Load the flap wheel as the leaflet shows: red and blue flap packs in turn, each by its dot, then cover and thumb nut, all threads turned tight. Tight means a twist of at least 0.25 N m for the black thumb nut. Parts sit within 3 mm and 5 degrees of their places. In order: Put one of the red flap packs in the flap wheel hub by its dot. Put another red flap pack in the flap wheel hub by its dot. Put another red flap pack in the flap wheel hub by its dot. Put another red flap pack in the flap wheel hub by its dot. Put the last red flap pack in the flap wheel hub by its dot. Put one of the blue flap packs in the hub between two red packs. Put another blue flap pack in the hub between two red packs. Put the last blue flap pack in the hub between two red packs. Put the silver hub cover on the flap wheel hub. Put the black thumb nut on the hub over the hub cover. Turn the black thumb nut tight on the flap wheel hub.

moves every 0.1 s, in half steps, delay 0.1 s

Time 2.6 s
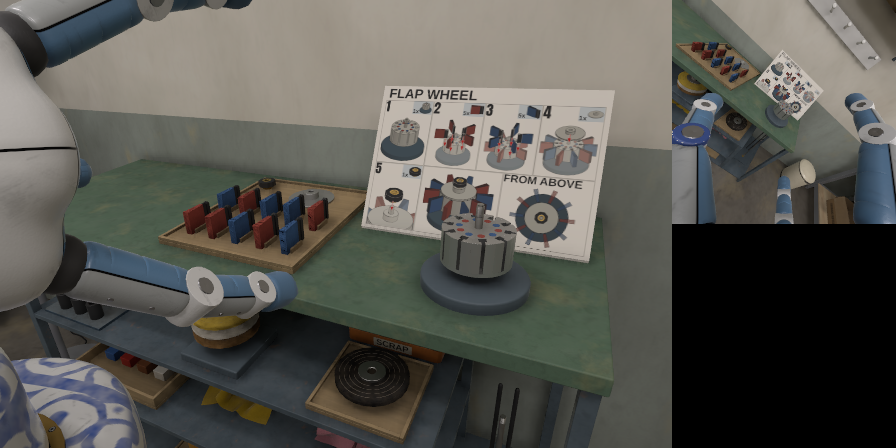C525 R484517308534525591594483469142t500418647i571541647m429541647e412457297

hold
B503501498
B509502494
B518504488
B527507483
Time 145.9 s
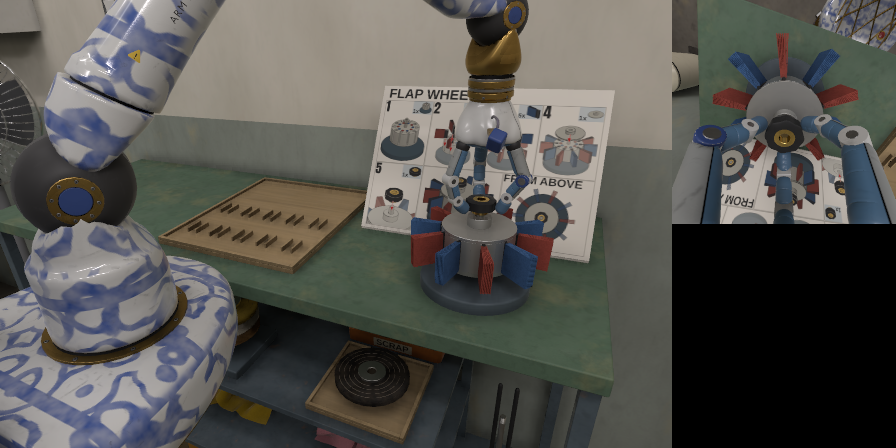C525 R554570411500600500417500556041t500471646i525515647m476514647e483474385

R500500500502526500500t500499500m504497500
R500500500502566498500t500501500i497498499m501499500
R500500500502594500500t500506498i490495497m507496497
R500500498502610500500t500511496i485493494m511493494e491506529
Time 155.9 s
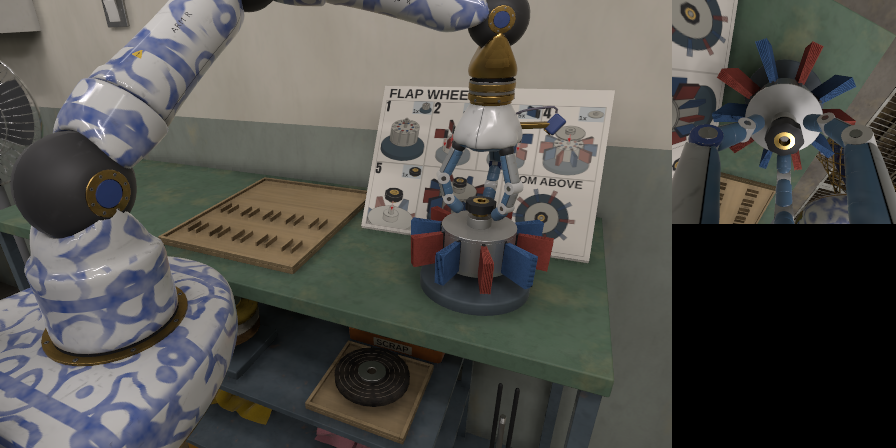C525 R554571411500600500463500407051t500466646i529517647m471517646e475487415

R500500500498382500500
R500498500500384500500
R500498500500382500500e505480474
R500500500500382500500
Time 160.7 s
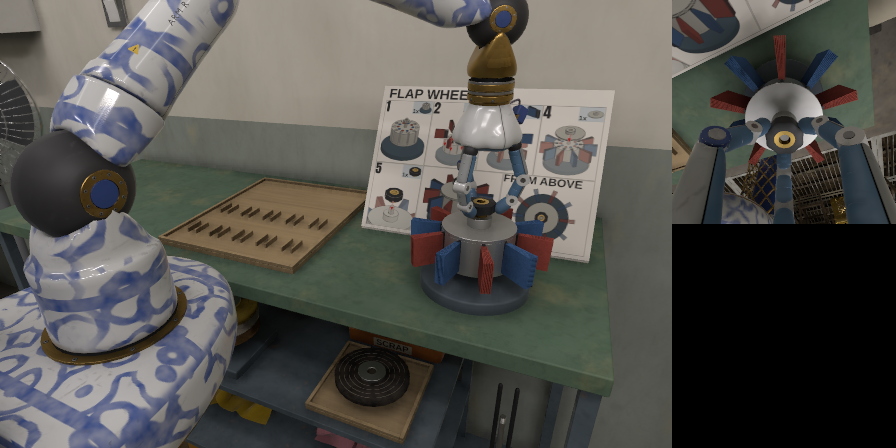C525 R554571411499600500503501400036t500475646i523514646m478513646e475485414

R502500500500618500500t500509497i490493496m511494496
R502500500500614500500t500503499i496498499m504498499
R502500500500606500500t500499500i501500500m499500500
R502500498500580500500t500498500
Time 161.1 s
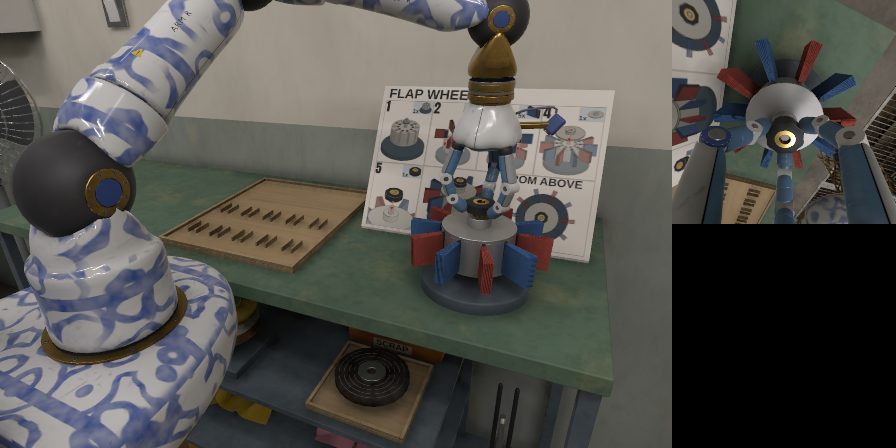C525 R554571411500600500428500430037t500474646i524514647m478514646e475490419

R500502498500552500500t500498500i501500500m498500500
R500502500500526500500t500498500i501501500m498500500
Rt500494500i504503500m496501500
Ri505503500m495502500
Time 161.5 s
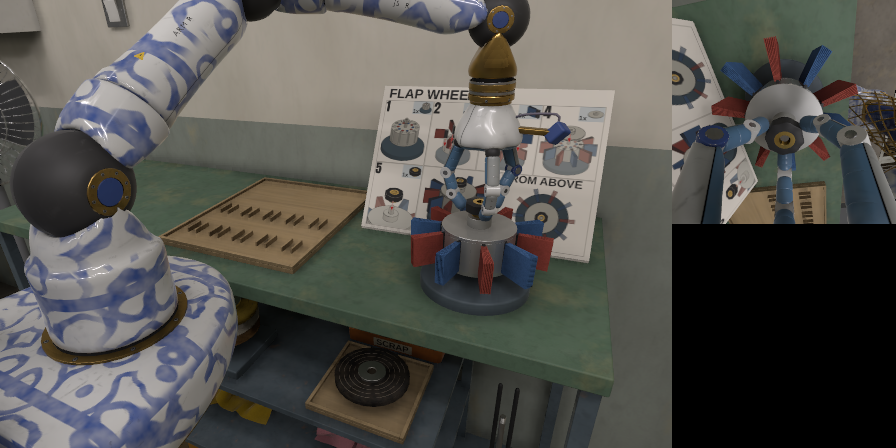C525 R554571411500600500409500458043t500471647i526515647m475515647e475492420

Ri503502500m497502500
R500500500500498500500
R500500500500484500500e500502502
R500498500500464500500
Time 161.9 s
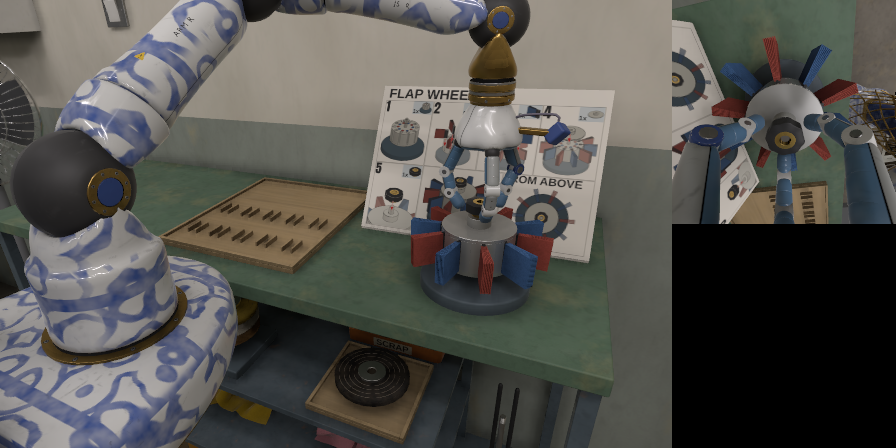C525 R554571411500600500410500456051t500466647i530517647m471517647e475492420

R500498500500434500500
R500500498500408500500
R500500498500392500500
R500500500498386498500e501478476
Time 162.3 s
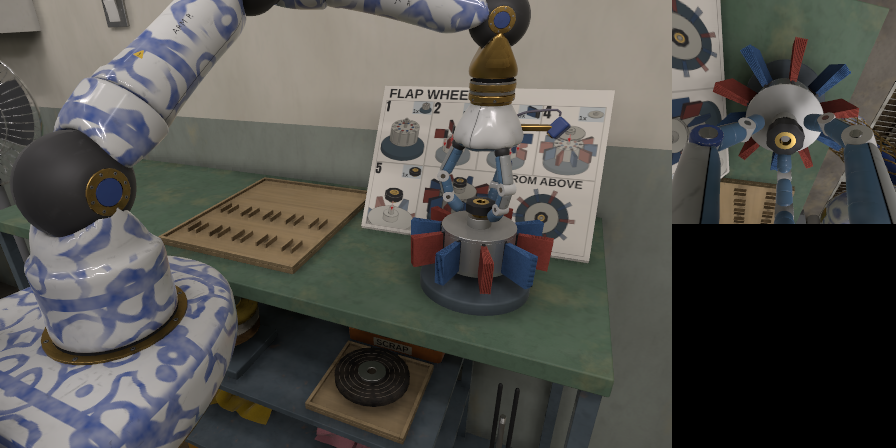C525 R554571411499600500445500417051t500466647i529517647m471517647e476488416

R500498500498384498500
R498498500498384500500
R500498500500384500500
R500500500500384500500
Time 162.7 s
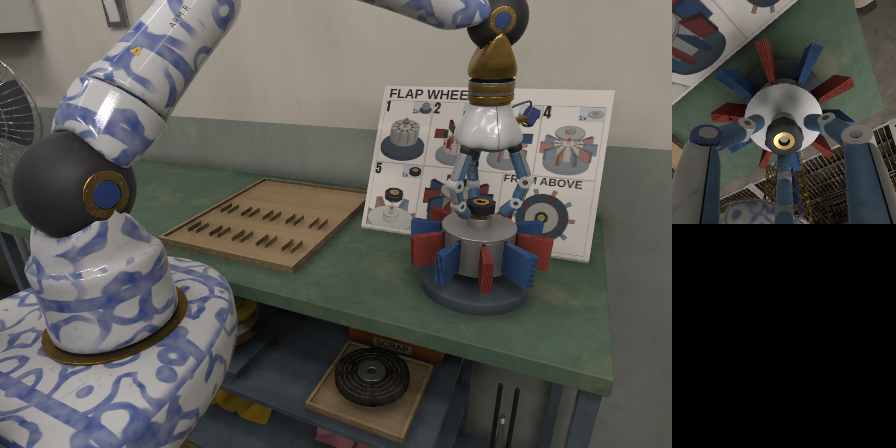C525 R554571411500600500525500403051t500466647i529517647m471517647e476483410

R500498500498384500500e505482476
R500498500498384500500
R500500500498384500500
R500500500500384500500
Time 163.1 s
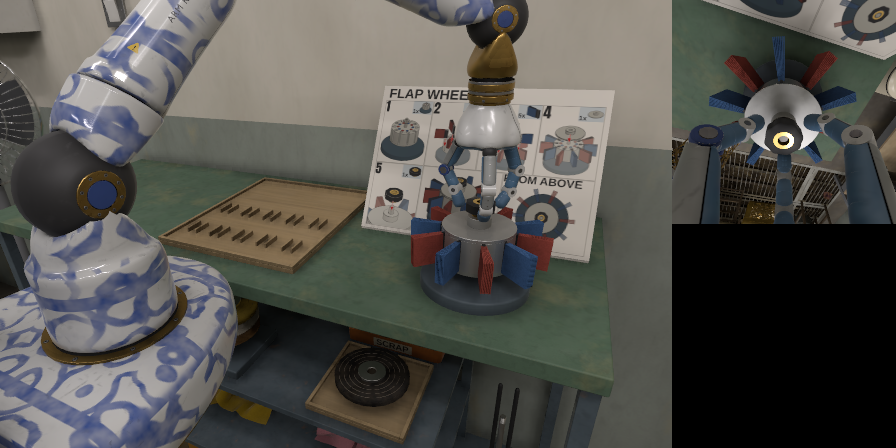C525 R554571411500600500589500455051t500466647i529517647m471517647e477479404

R500498502500384500500
R500498500498382500500
R500498500498384500500
R500498500498384500500e506494479
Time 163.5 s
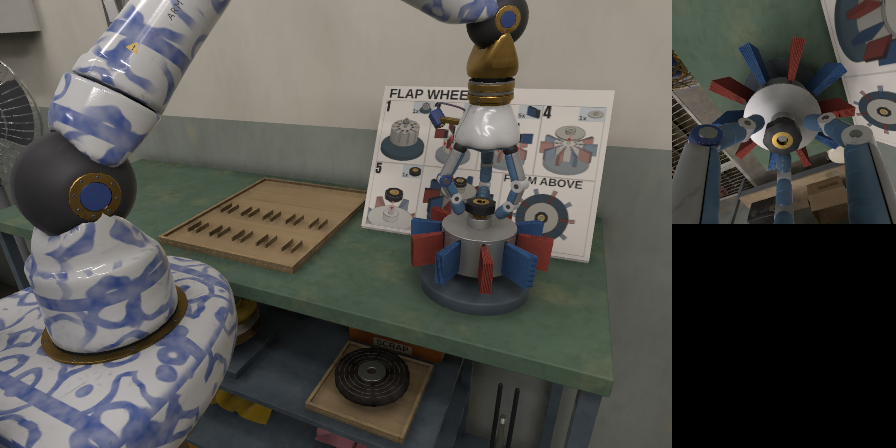C525 R554571411500600500593500537051t500466647i529517647m471517647e479476398

R500500500498384500500
R500500500498384500500
R500498500498384500500
R500500502498384500500
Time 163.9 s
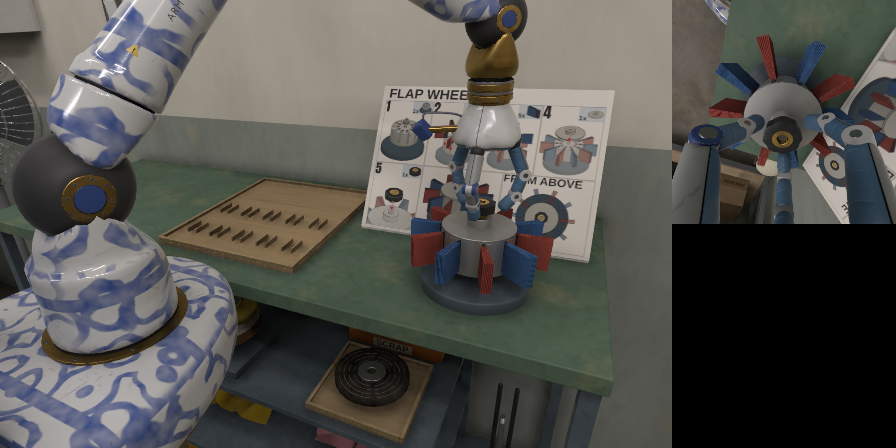C525 R554571411500600500534500594051t500466647i529517647m471517647e480475393

R500500502498384500500
R500500500498384500500
R500498500498382500500
R500500500498384502500
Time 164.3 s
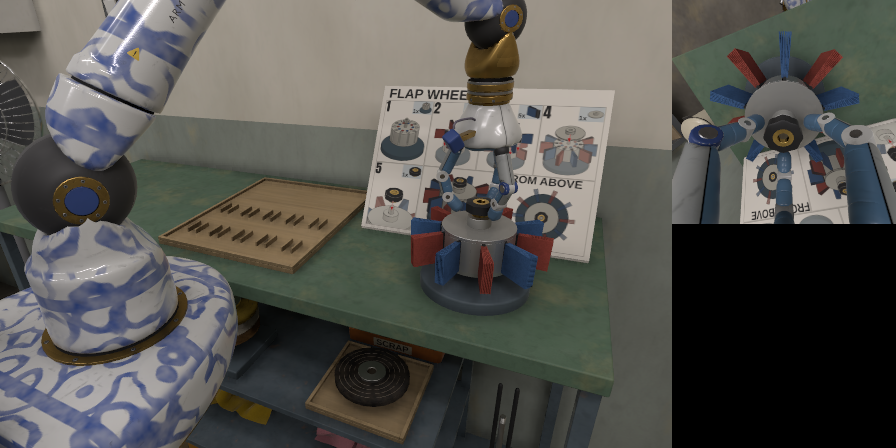C525 R554571411500600500452500588051t500466647i529517647m471517647e482474387

R500500500498384502500
R500500500498386500500t500503500i497498500m503498500
R498498500498388500500t500505500i495497500m504497500e504496484
R498500500498396500500t500505500m504497500
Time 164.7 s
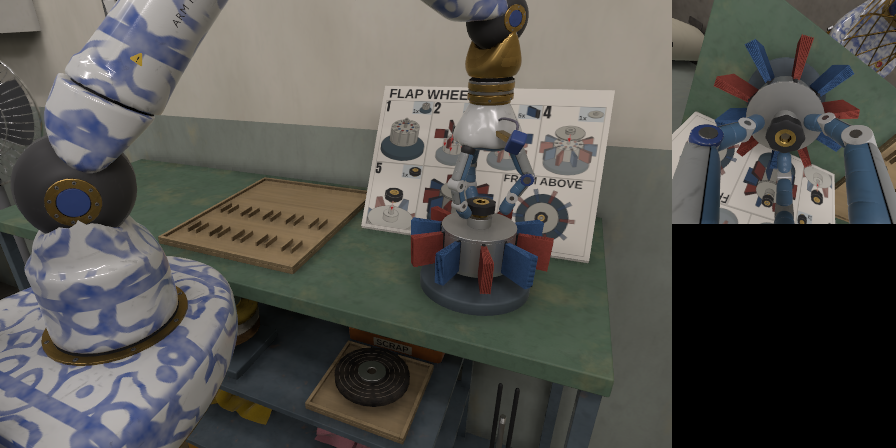C525 R554571411500600500403500522048t500468647i528516647m473516647e484474383

R500500500498422500500t500505500i495497500m505497500
R500500498500452500500t500505500i499499499m505497500e508502479
R500500500500490500500t500505500m505497500
R500500500500526500500t500501500i497498499m501499499
